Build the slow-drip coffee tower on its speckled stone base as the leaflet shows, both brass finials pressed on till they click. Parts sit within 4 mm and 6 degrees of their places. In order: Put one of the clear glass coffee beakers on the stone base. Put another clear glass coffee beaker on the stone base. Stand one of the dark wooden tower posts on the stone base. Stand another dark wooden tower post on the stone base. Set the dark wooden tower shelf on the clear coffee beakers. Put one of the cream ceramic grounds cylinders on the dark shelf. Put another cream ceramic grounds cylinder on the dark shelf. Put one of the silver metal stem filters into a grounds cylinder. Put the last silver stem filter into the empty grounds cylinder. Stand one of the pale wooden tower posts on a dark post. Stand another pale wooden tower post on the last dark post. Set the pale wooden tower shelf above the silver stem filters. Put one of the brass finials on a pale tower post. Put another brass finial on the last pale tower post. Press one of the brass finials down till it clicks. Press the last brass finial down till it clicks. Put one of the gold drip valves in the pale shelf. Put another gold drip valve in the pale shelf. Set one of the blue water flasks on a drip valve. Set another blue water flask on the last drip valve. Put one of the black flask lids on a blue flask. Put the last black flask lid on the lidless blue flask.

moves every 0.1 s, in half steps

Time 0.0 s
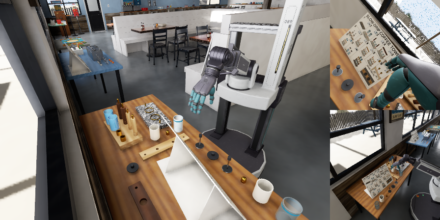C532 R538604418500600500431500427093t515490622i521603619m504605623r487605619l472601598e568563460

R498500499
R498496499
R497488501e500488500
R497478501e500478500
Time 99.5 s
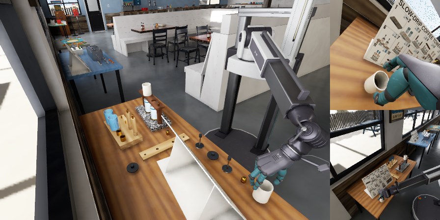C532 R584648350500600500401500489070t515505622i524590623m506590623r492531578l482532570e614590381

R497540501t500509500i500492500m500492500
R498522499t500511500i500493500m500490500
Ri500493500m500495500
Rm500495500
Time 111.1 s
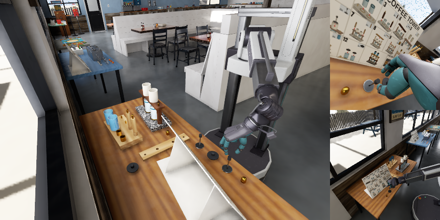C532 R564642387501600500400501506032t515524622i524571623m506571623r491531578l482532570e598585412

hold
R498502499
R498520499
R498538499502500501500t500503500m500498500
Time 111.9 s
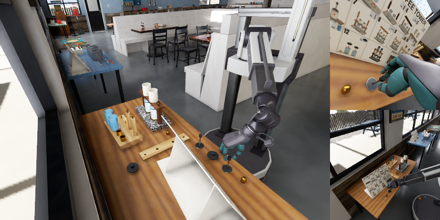C532 R564651387500600501400500506020t515531622i524568623m506565623r491531578l482532570e598593411

Rt500505500i500497500m500495500
Rt500505500i500497501m500495500
Rt500504500i500497500m500495500
Rt500500499i500495500
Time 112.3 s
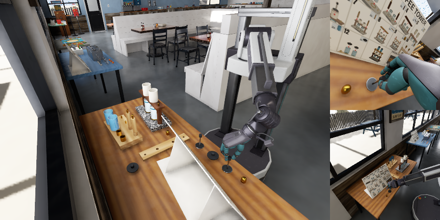C532 R564651387500600501400500506012t516535623i524564623m506560624r491531578l482532570e598593411

Ri500494499m500500499
hold
hold
Rt499500500i500498500
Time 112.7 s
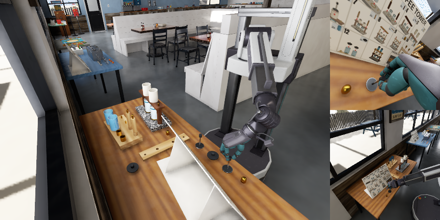C532 R564651387500600501400500506012t515533622i524560622m506560623r491531578l482532570e598593411

Rt500504499i499501500m500498499r500500499
Rt501508498i499499500m500496499r500499496l501500497
Rt501506498i499500500m500497499l502499496
Ri500498499r500499496
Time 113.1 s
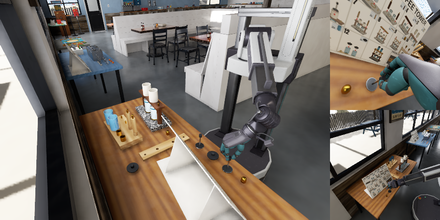C532 R564651387500600501400500506010t516535622i523561623m506560622r491530576l483531567e598593411

Rt500506498m500496499r500499496l502499496
Ri500497499r500499496l501499496
Rt500507498r500499496l501500496
Ri499497500r500499496l501500497
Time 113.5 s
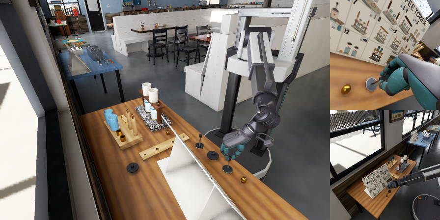C532 R564651387500600501400500506009t516536621i524561622m507559623r492529572l483530562e598593411

Rm499496498r500499496l501500497
Rt500508497i499496499m499495498r500499496l501500497
Ri499495499r500499496l500500498
R497498501t500509497m500495498r500500496l500501498
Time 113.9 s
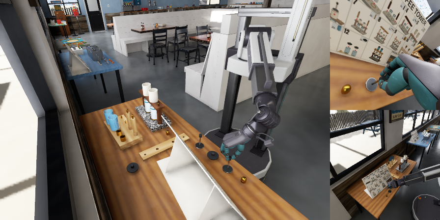C532 R564651387500600501400500506009t516536621i523560622m506559622r492528568l483530558e598593411

R497482501
R495464506r500500497
R477448524500502500500t500510497i500496499m500494498r500500497
R458438544500504500500
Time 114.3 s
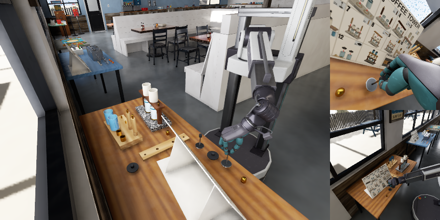C532 R562644389500600501400500506008t515536622i523560622m506559623r492528565l483531557e597587414

R443442561500504500500
R435450571t501511496i499496499r500501498
R433456574500504500500
R433456574
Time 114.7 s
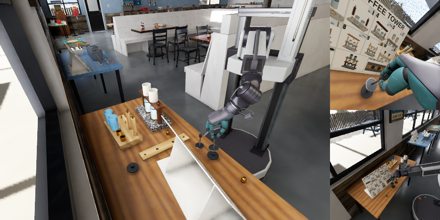C532 R548631405501600500400500509008t516536622i523560622m506559623r492529564l483531557e587577427

R431458573501504503500i499495499
R430458575501504503500
R432456576502504501500
R433456574502504501500
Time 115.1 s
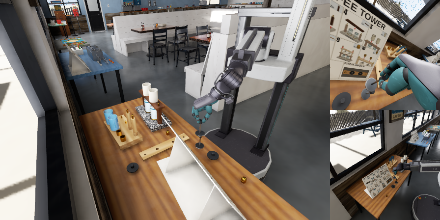C532 R534622421500600501401500512008t516536622i523560622m506559623r492529564l483531557e576569441

R432456571502504501500
R431458573502504501500
R431458573502504501500
R433458574501504503500
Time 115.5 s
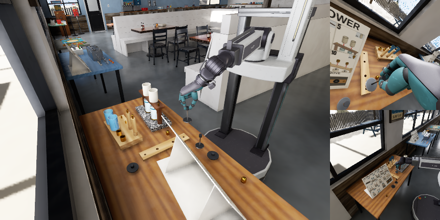C532 R520613437500600501401500514008t516536622i523560622m506559623r492529564l483531557e565562454

R433456574501504503500
R433458574502504501500
R431458573502504501500
R431458573502504501500
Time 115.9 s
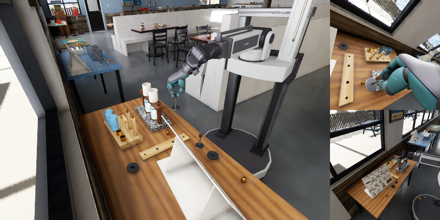C532 R506603453500600501401499517008t516536622i523560622m506559623r492529564l483531557e555554466

R433458574502504501500t500510496m499493497
R433456574502504501500
R434456572501504503500
R432458571501504503500
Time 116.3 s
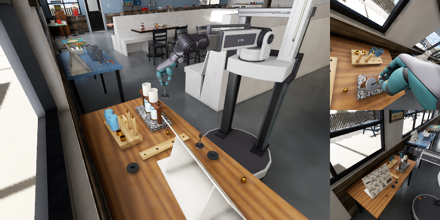C532 R492594470499600502402499519008t515535622i523559622m506558623r492529564l483531557e543547478

R431460573502504501500
R433460574502504501500
R438474568500504500500
R445492558500504500500
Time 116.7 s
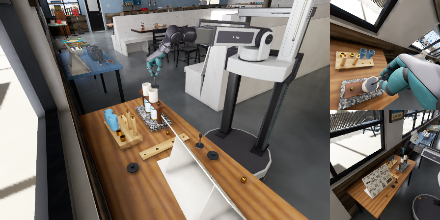C532 R479587485500600502402500522008t515535622i523559622m506558623r492529564l483531557e531540490

R466514534
R487528514501502503500
R497522501
R501508498
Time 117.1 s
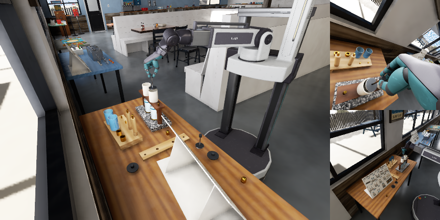C532 R476591488499600502403499523008t515535622i523559622m506558623r492529564l483531557e527543494

hold
hold
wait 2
R499502497
hold
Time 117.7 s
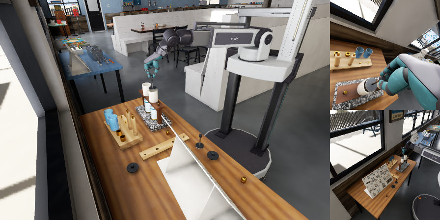C532 R476591488499600502403498523008t515535622i523559622m506558623r492529564l483531557e527544494

hold
hold
R498506499502500501500
R498510499
R499512497
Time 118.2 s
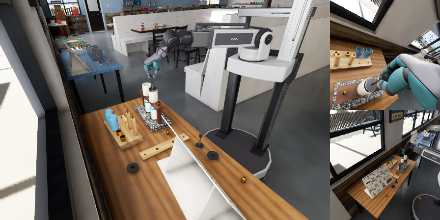C532 R476593488498600503403498523008t515535622i523559622m506558623r492529564l483531557e527545493

R498512499t499511496i500497499
R498512499
R500510500
R500506500
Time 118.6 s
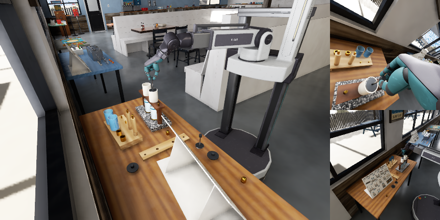C532 R476595488498600503403498523008t515536622i524559622m506558623r492529564l483531557e528547493

hold
hold
hold
R498522499
R498544499
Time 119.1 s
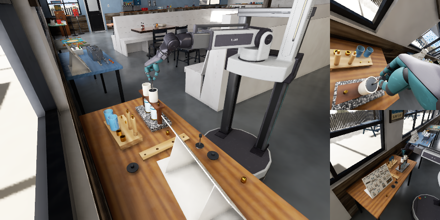C532 R476597488498600503403498523008t515536622i524559622m506558623r492529564l483531557e528548493

R499554497
R499552497t500508498m500495498
R498548499t500503499i500499500m500498499r500500499l501500500
R500542500t500499500i500501500m500501500r499500500l500500501
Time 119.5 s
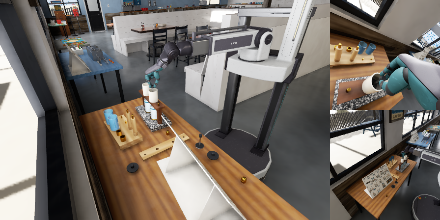C532 R476607488498600503403498523008t515535622i524559622m506558623r492529564l483531557e527557493

R500524500r499500500l500500501
Rm500501500r500500499l500500501
Rt500499500i500501501m500501500r500500499l501500500
Rt500497500i500504501m500503500
Rt500493500i500509501m500508500r500500503l500500504
